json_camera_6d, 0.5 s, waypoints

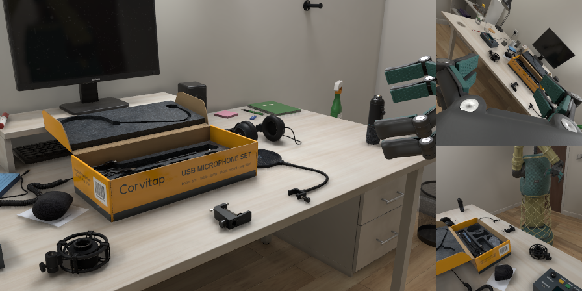R 212 -44 572, -83 14 54, 36 -60 71, 112. Camera 496, 0 -95 -32
{"arm": {"position": [0.212, -0.044, 0.572], "rotation": [-0.424, -0.785, -0.453, 0.359, -0.604, 0.711], "gripper": 0.112}}

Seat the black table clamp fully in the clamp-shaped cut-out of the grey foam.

{"arm": {"position": [0.182, -0.031, 0.636], "rotation": [-0.483, -0.814, -0.322, 0.436, -0.543, 0.718], "gripper": 0.105}}
